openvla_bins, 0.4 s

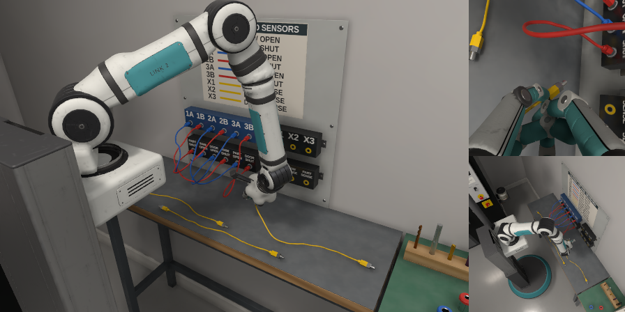R 67 134 1179, -18 34 92, 95 -19 25, 14, tips 0 -8 146, -14 4 120, 15 22 108, -5 8 148, 20 7 92. Base. Camera 1646, -4 -89 -46

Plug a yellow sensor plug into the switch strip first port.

143 115 131 125 173 166 16 128 128 128 128 128 128 128 128 128 128 128 128 128 128 128 128 128 128
